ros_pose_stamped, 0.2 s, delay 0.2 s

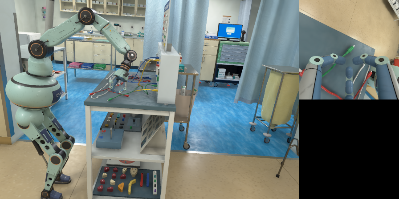R 463 -139 906, -34 -46 -82, -94 19 28, 20, tips 0 -18 133, 16 9 132, -15 9 132. Base. Camera 667 -1475 1336, 2 94 -33, 100 1 7
pose: {position: {x: 0.4634, y: -0.1395, z: 0.9061}, orientation: {x: 0.632, y: -0.715, z: 0.063, w: 0.292}}
gripper: {position: 0.0198}
thumb: {thumb_x: 0.0000, thumb_y: -0.0179, thumb_z: 0.1327}
index: {index_x: 0.0157, index_y: 0.0089, index_z: 0.1323}
middle: {middle_x: -0.0154, middle_y: 0.0090, middle_z: 0.1323}
base: {forward: 0.0000, left: 0.0000, turn_left: 0.000}

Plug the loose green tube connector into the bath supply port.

pose: {position: {x: 0.4572, y: -0.1531, z: 0.9012}, orientation: {x: 0.638, y: -0.710, z: 0.065, w: 0.291}}
gripper: {position: 0.0209}
thumb: {thumb_x: 0.0000, thumb_y: -0.0182, thumb_z: 0.1329}
index: {index_x: 0.0162, index_y: 0.0091, index_z: 0.1328}
middle: {middle_x: -0.0160, middle_y: 0.0092, middle_z: 0.1327}
